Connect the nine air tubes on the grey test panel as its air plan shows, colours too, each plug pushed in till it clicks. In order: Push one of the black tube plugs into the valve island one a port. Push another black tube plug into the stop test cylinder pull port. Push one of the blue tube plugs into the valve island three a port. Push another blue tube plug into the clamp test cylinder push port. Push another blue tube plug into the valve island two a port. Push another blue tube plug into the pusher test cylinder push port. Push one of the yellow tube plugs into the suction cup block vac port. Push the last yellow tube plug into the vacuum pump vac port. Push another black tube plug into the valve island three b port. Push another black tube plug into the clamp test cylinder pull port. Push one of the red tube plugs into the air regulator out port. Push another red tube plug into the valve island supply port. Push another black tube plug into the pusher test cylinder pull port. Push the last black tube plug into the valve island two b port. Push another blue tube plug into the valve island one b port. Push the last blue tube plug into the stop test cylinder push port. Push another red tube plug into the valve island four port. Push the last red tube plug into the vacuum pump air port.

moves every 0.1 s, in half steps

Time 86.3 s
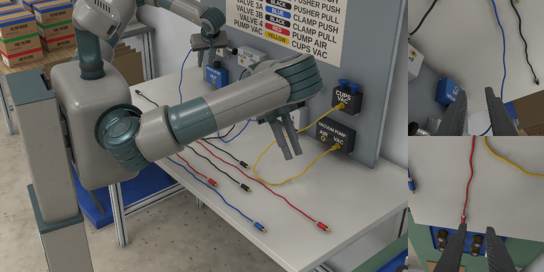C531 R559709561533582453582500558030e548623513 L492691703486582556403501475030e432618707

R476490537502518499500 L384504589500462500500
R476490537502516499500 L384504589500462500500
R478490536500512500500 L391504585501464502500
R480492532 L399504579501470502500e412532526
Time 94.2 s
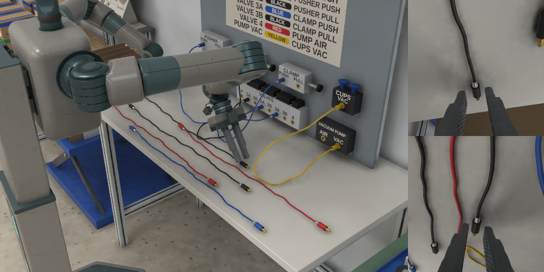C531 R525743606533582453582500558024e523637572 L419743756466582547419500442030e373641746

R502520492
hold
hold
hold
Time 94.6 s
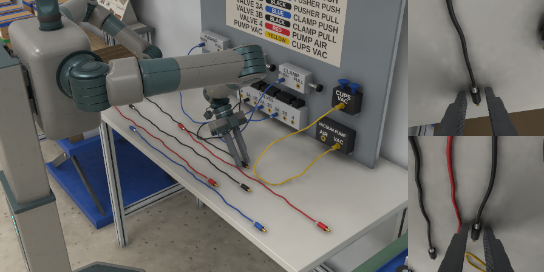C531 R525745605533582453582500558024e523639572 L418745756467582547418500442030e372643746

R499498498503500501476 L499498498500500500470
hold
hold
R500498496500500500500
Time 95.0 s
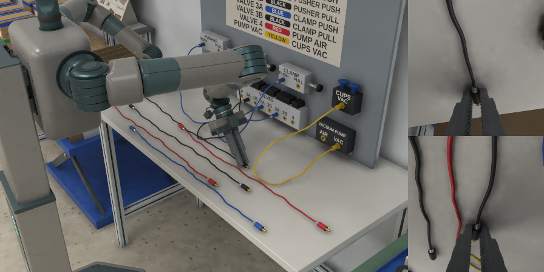C531 R525745605533582454582500558013e524638571 L418745756467582547418500442013e372643746

hold
hold
R501468509 L510464493
R501436521500498500500 L520428490500504500500
R500406526500486500500 L525388484500514500500
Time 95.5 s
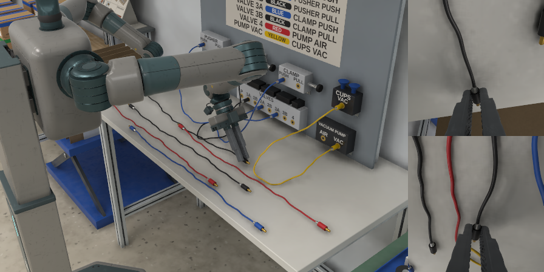C531 R526740607533582454581500558013e524636572 L420739756467582547418500443013e372641746

R494394520500472500500 L518368479500524500500
R487394509500460500500 L504356473500530500500
R482398497500454500500 L490354470501534502500e443436501
R476406489500454500500 L479354468501536502500
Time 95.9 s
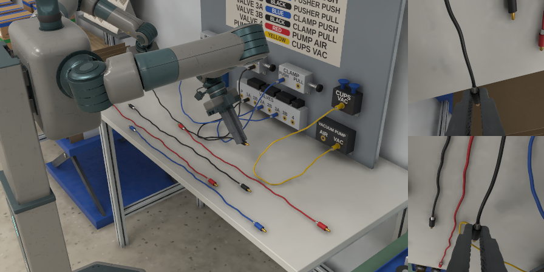C531 R524723609543582462567499574013e524623569 L421717752477582552409501458013e364632746

R474410481500454500500 L474354467501536502500
R469414477500452500500 L474356464501536502500
R465416472499452498500e495422456 L480358461501536502500
R464416471497452499500e492424455 L496364450501536502500
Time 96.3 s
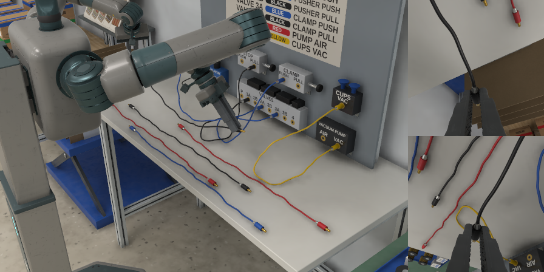C531 R519710606551582476544499590013e523611562 L417694746488582556403501477013e352624745

R464416471498452501500e487424451 L518372436501536502500
R467416474498452501500 L549390421501536502500
R468416480500452500500 L576410411501536502500e583428492
R475416495500454500500 L596434405501536502500e611426488
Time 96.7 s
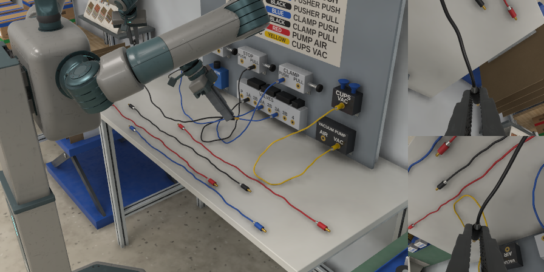C531 R513696602556582490519499598013e521598554 L425677735499582558400500497013e355615744

R484422513500454500500 L609454403501536502500
R503446541500452500500 L616474404498536501500
R520478564500452500500 L620486406498538501500
R537508579500452500500 L626498407497538499500
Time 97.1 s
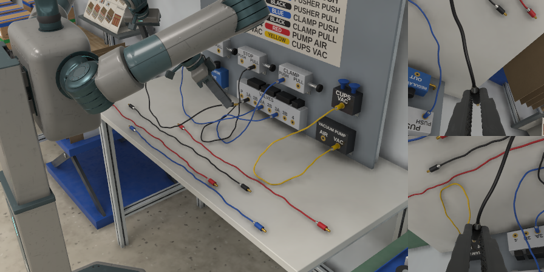C531 R514688609557582504492500600013e520591547 L444673720509582557402499517013e375605741

R545526581500452500500 L627504409499538498500e628478465
R547538577502450499500 L628512410499538498500e624484460
R548544571502450499500 L628514410499538498500
R548548567502450499500e519544481 L627518409499538498500
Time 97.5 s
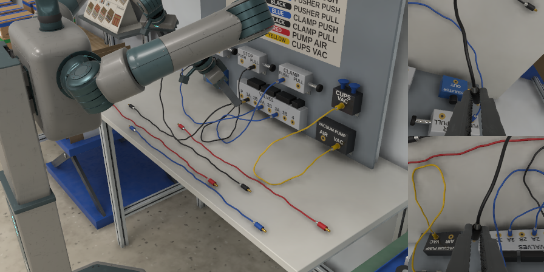C531 R522694622553582519466500594013e522597545 L465675706521582553407499537013e396602735

R551550567502452499500e519544481 L626518412499538498500
R555558567502456499500e518550488 L627520413499538498500
R562566570503462501500e517556501 L627520413499538498500
R571576569501474502500 L627520413501538497500
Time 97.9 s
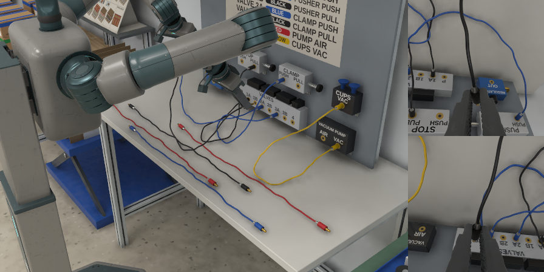C531 R530702632548582530447500585013e525604543 L483678693530582548415499553013e414603727

R576582570 L627520413501538497500
R579586568502494499500 L627520416501538497500
R581588567e514602548 L627522420499538498500
R582590564e510602546 L634522438499538498500
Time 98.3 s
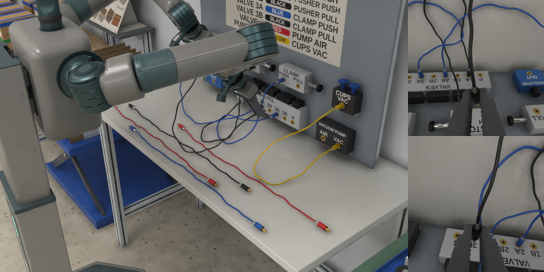C531 R544718644546583533441500581013e527615550 L506682678540582540430499571013e428606718

R581590560e505600549 L637524457499534498500
R573584555 L627524490499526498500
R561572546 L607520514
R539548532 L568512525
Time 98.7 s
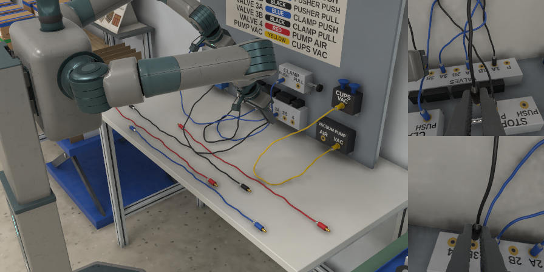C531 R556731653546582534441500581013e527629557 L526686675545583534440499580013e437611712

hold
R505508504
L499496503501500497500
L498498501
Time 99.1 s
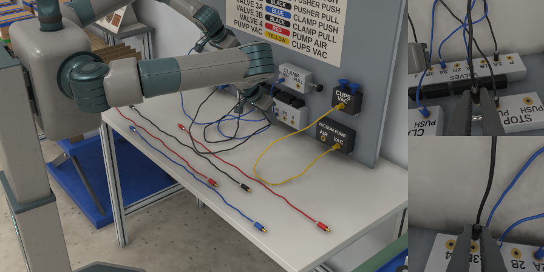C531 R558733654546582534441500581013e527632559 L529686677546582534441500581013e437613712

hold
hold
hold
hold
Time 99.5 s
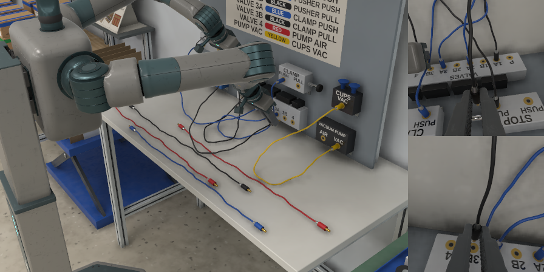C531 R558733654546582534441500581013e527632559 L529687677546582534441500581013e437613712

R497498502 L495498503
hold
hold
hold
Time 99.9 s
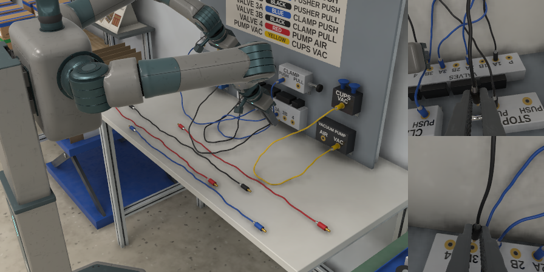C531 R558733655546582534441500581013e527632560 L529687678546582534441500580013e437613712

hold
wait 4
R510500508
R521500515
R526500519
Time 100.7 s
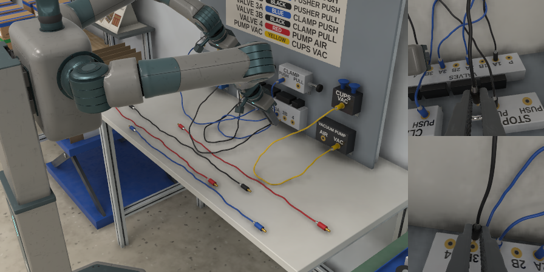C531 R559733656546582534441500581013e527632561 L529687678546582534441500580013e437613712

R525500517
R522498516
R519498514
R512498511
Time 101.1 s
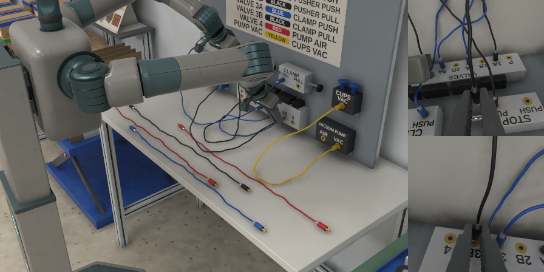C531 R563733658546582534441500581013e526633563 L529687678546582534441500580013e437613712

R506498506
hold
hold
hold
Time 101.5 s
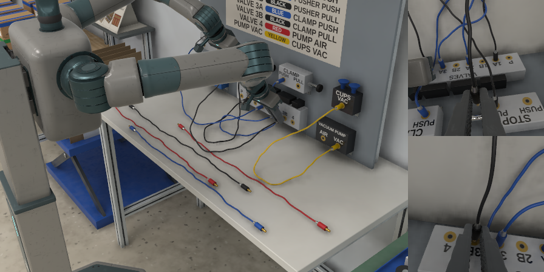C531 R564733659546582534441500581013e526633564 L529687678546582534441500580013e437613712

R518498512
R530498521
R531498523
R525496517502500496500
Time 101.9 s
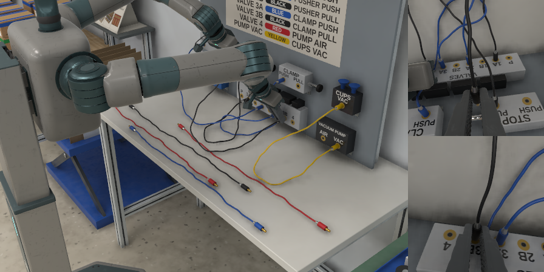C531 R566733661545583533441500581013e525633566 L528686677546582534441500581013e437613712

R514498510
R498498497
R495498496
hold
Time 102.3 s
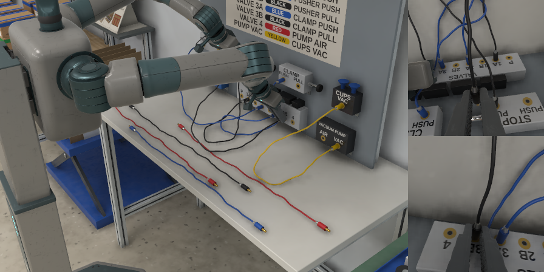C531 R566733661546582534441500581013e526634565 L529687678546582534441500580013e437613712

hold
hold
hold
hold
hold
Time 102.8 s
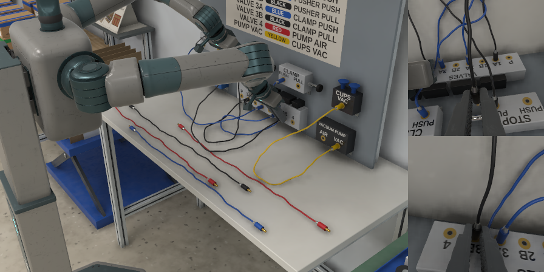C531 R566733661547582534441500581013e526634565 L529687678546582534441500580013e437613712

hold
R495498496
R494498494
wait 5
R496496498500500500500
hold
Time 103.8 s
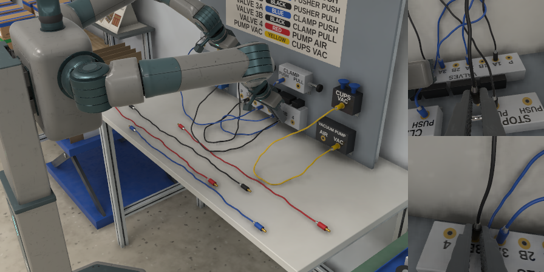C531 R566733661547581535441500581013e526634564 L529687678546582534441500580013e437613712

hold
hold
R497498499
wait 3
R497498499500500500512
hold
hold
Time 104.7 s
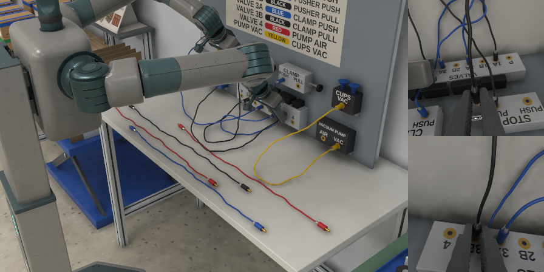C531 R566733661547581535441500581013e526634564 L529687678546582534441500580013e437613712

hold
hold
hold
R498496497
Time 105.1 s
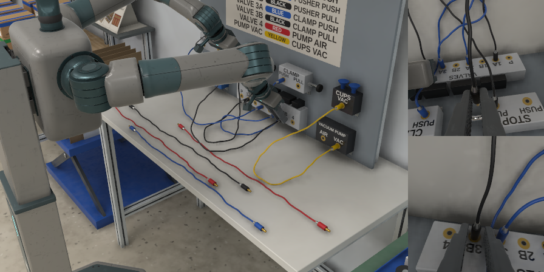C531 R566733661547581535441499581025e526634565 L529687678546582534441500580013e437613712

R481480486498500501500
R459456469498500501505
R437430455
R424412444
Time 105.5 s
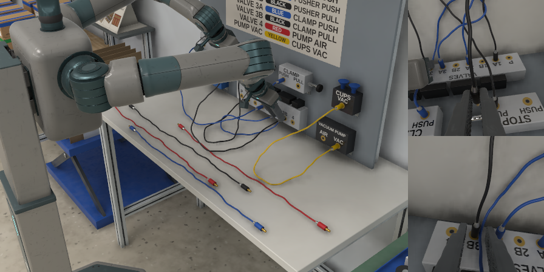C531 R561728657546582534441500581030e527629560 L529687678546582534441500580013e437613712

R419404438
R417400434
R422400431e496422438
R425400427
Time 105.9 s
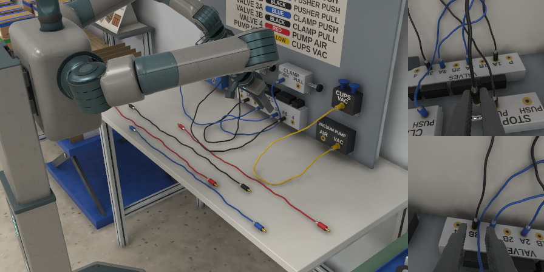C531 R549713647546581535441500581030e527618549 L529687678546582534441500581013e437613712

R430400424498502501500 L497498499
R431400418498504501500
R441400412498514501500
R450402404498526501500
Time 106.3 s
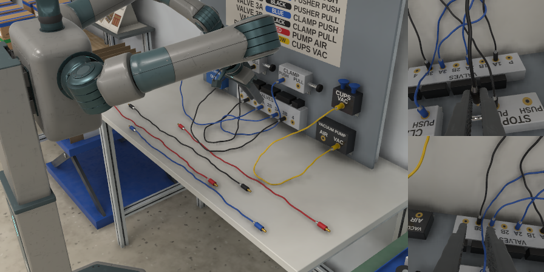C531 R539699637547581534442500581030e525606537 L529687678546582534441500580013e437613712

R467408393498538501500e476432444 L505498492
R484416382498546501500e475438440 L514498481
R504438374498550501500e478456433 L524500468
R521462363498550501500e483480423 L534500457
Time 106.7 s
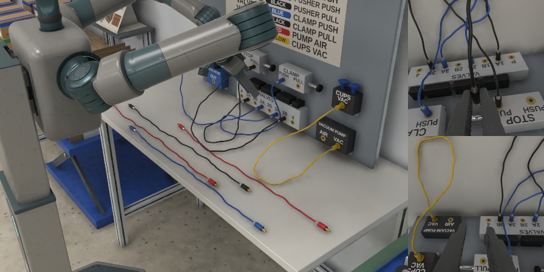C531 R535683617553582523462499593030e522596527 L530687676546582534441500580013e439613710

R536492360498550501500e490502421 L540502448
R545516359498550501500e494520421 L545502445
R550536363497550499500e499536429 L547502444
R551548369497550499500e504556436 L546502442
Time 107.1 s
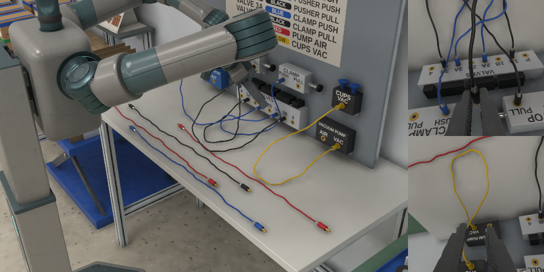C531 R541684595557582507489499599030e520597513 L538687667546582534440500580013e446615702

R551556377497550499500e508574435 L544500443
R553564380500550500500e505576442 L541500442
R554568384499550498500e505578442 L541500442
R552572385499550498500e503584446 L540502441
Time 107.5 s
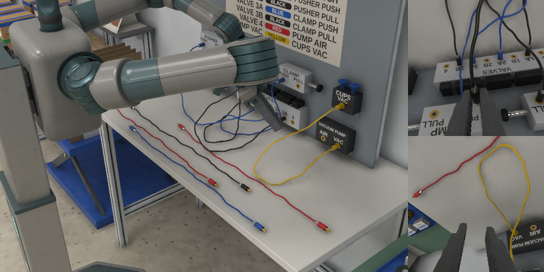C531 R550694575556582491516499599030e521609502 L545688658546582534441500580013e453616692

R553574387499550498500 L539504439
R552576388499550498500 L538504437
R553576390500550500500 L533506436
R551576391500550500500 L527508435
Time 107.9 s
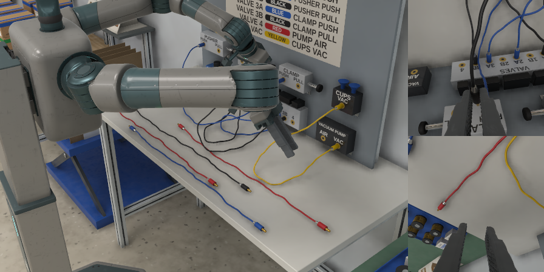C531 R558705559552582478540500592030e520620494 L551689649546582534440500580013e459618681

R549574392500548500500 L530514443
R549574392499548498500e496560479 L538518456
R546578394499548498500 L547520481
R544584398499548498500 L550518504
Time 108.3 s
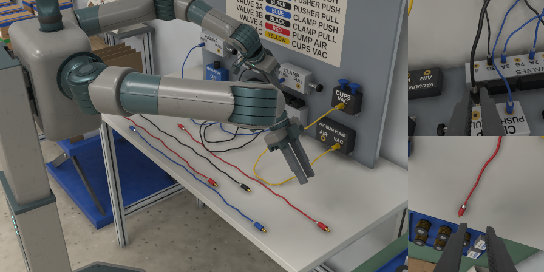C531 R568720539543582462566500575030e519629490 L558692640546582534441500580013e463622671

R532588410500542500500 L546514520
R523586428500532500500 L537508524
R512564452499520498500 L523504521
R504534473499510498500
